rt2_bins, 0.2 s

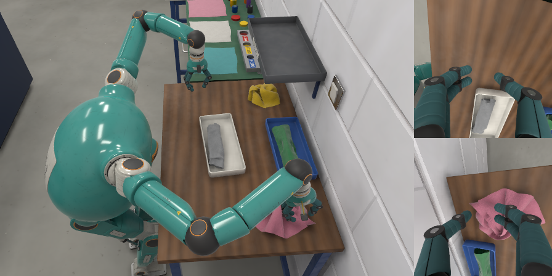R 587 -436 115, 24 -4 -97, -95 21 -24, 41, tips 0 -29 146, 12 28 147, -12 28 147. L 412 275 117, 0 0 -100, 100 -1 0, 40, tips 0 29 145, 12 -28 147, -12 -28 147. Base. Camera 176 -873 1045, 16 66 -74, 97 -24 -1

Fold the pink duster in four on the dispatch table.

0 130 129 125 134 127 103 176 128 128 128 128 127 128 128 127 128 128 128 128 128 128 128 174 128 128 128 128 128 128 128 128 128 128 128 128
